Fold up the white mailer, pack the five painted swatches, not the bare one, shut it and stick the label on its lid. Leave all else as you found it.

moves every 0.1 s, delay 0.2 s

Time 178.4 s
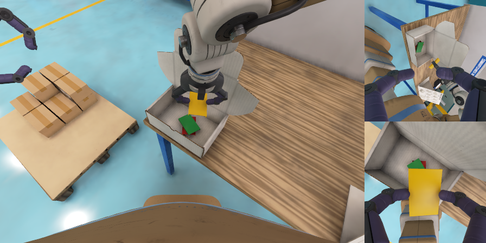C558 R511595322503597525600499492043t500468630i500528631e555501294 L428552318567569527543434562032t500525630i500476630e362522249 E500557

R497549512e489538512
R501552508e495547514
R502548505e500548512
R502534502e500536507
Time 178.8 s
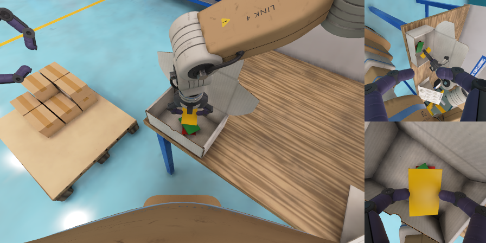C558 R508620328503597525600499492043t500468630i500528631e549518299 L428552317567569527543434562032t500525630i500476630e362522249 E500557

R502519500e502523504
R502507498e502511502
Re499505500
R501499499
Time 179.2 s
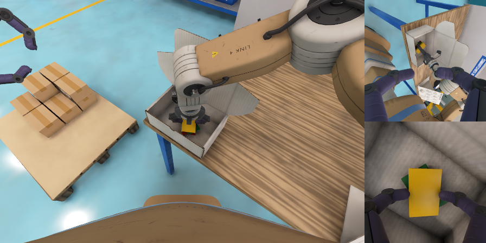C558 R508628328503597525600499492043t500468630i500528631e549529301 L428552317567569527543434562032t500525630i500476630e361522249 E500557

hold
Rt500503500i500495498
Rt500501500i500498499
R501500500t500499501i500501500
Rt500497504i500503500
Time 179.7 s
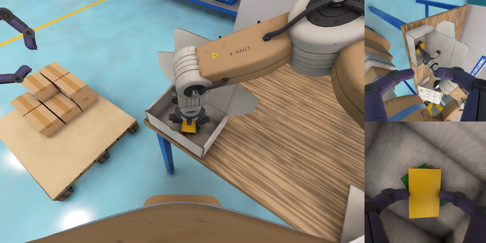C557 R508628328503597526600499492044t500468631i500528631e549529301 L428552317567569527543434562032t500525630i500476630e362522249 E500557

Rt500495507i500506503
Rt500493508i500510508
Rt500498502i500507507
Rt500498500
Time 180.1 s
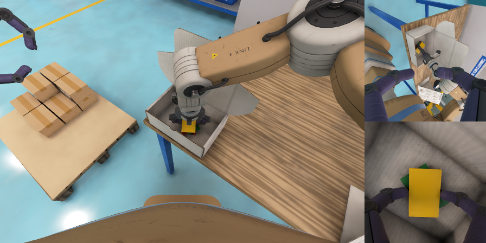C558 R508628328503597526600499492059t500461639i500536636e549529301 L428552317567569527543434562032t500525630i500476630e362522249 E500557

Rt500500499i500500501
hold
R501495498t500501500e502503501
R501475497e507490501
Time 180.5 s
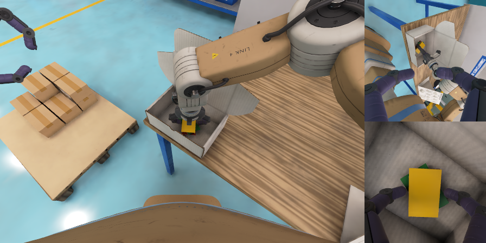C558 R508628328503597526600499492060t500461638i500538638e549529301 L428552317567569527543434562032t500525630i500476630e362522249 E500557

R501454495
R502445492
R503443489499501500500e506458491
R508445487498506500500e506453486
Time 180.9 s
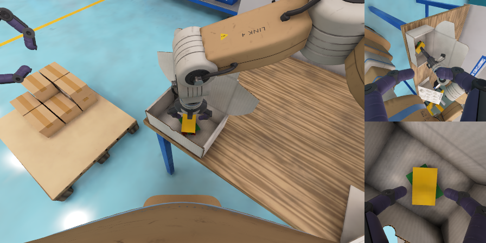C558 R508612326502596526600500492059t500462638i500538638e553520301 L428552317567569527543434562032t500525630i500476630e361522249 E500557

R514445485497511500500e509454484
R518448485496514501500e513457482
R520448485495516501500e515459479
R524450486495516501500e516462477
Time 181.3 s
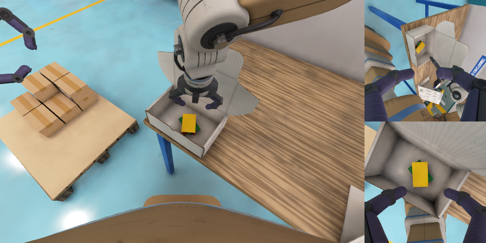C557 R513589321504597523598501479059t500462638i500538638e559500294 L428552317567569527543434562032t500525630i500476630e362522249 E500557

R528452490496515501500e520466477
R534455495496513500500e522469476
R538459498496511500500e524476477
R540458500496511501500e524480478
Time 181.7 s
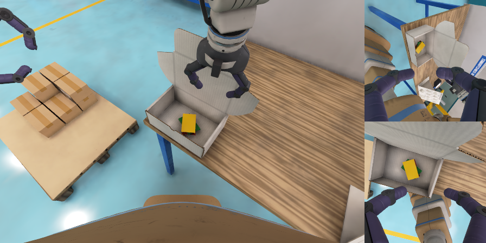C557 R524570317507598517591501458059t500462638i500538638e568485284 L428552318567569527543434562032t500525630i500476630e361523249 E500557

R539461500497511500500e518481475
R525475499498507500500e507486482
hold
R502498500
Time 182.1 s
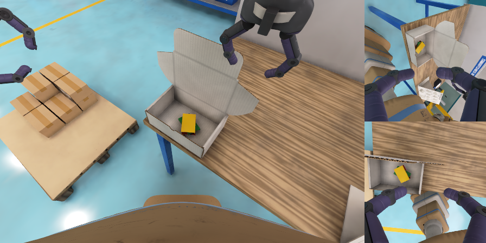C557 R538555317507599512584501446059t500462638i500538638e577477275 L427552318567569527543434562032t500525630i500476630e361522249 E500557

hold
hold
B499497498
B498490493
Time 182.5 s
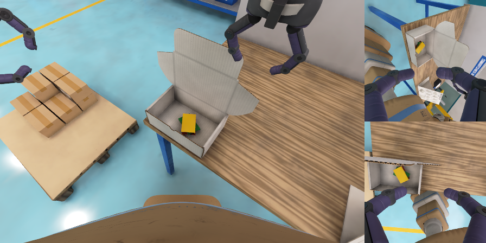C557 R538555318508599511584500446059t500462638i500538638e577477274 L427552318567569527543434562032t500525630i500476630e361523249 E500557

B497482488
B496475483
B494468478
B492462474
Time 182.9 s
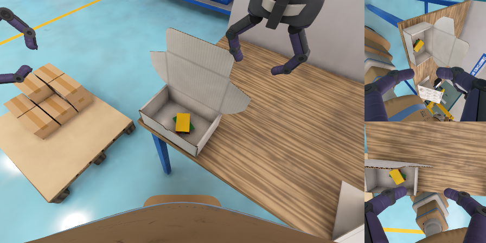C557 R539555317508599512584500446059t500462638i500538638e579477274 L428552318567569527543434562032t500525630i500476630e362522250 E500557

B491456470
B490451466
B489444462
B488441459
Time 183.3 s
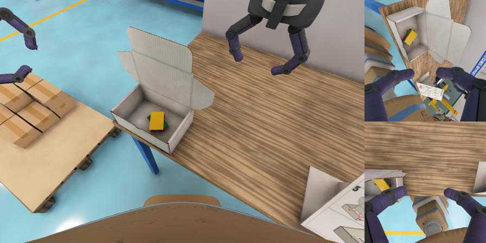C558 R539555317508599512584500446059t500462638i500538638e578477274 L428552317567569527543434562032t500525630i500476630e362522249 E500557

B486436456
B485433454
B485432453
B485431452
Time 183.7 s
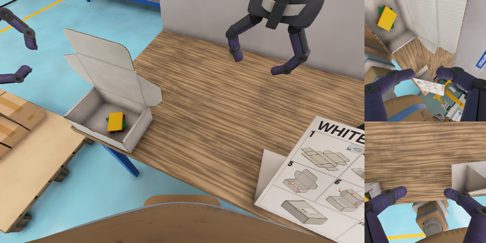C558 R539555317508599512584500446059t500462638i500538638e573477276 L428552317567569527543434562032t500525630i500476630e357522247 E500557

B485431452
L500499499 B485429452
B485429452
B486433454
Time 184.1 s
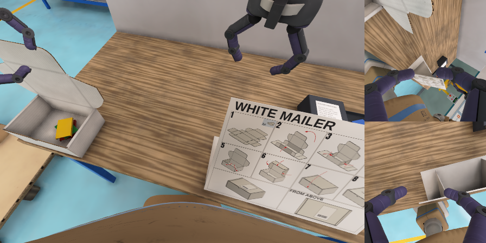C558 R538555317508599511584500446059t500462638i500538638e578477274 L428552317567569527543434562032t500525630i500476630e362523249 E500557

B486434454
B487439458
B487442460
B489447463
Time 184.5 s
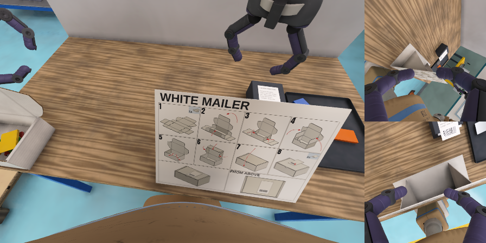C558 R538555317507599512584500446059t500462638i500538638e576477274 L427552317567569527543434562032t500525630i500476630e361523249 E500557

B490452467
B491459472
B493463475
B495470480
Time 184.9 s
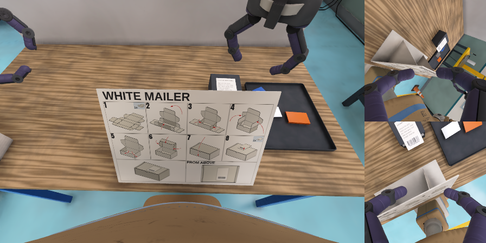C558 R538555317507599512584500446059t500462638i500538638e576477274 L427552318567569527543434562032t500525630i500476630e361523249 E500557

B496477484
B497485489
B498492495
hold
